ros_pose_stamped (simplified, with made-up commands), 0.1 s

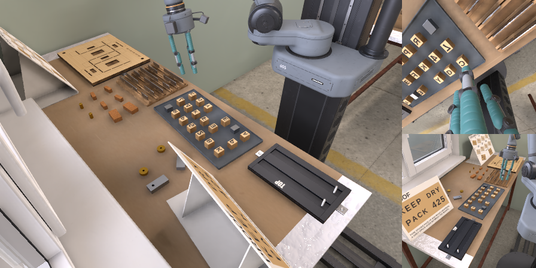R 352 -290 918, 2 28 -96, -5 -96 -28, 42. Base. Camera 948 442 1474, -48 -55 -69, -74 68 -3
pose: {position: {x: 0.3523, y: -0.2904, z: 0.9176}, orientation: {x: -0.989, y: 0.025, z: -0.005, w: 0.143}}
gripper: {position: 0.0416}
base: {forward: 0.0000, left: 0.0000, turn_left: 0.000}

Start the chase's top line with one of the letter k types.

pose: {position: {x: 0.3775, y: -0.2463, z: 0.9037}, orientation: {x: -0.983, y: 0.028, z: -0.010, w: 0.180}}
gripper: {position: 0.0397}
base: {forward: 0.0000, left: 0.0001, turn_left: 0.000}
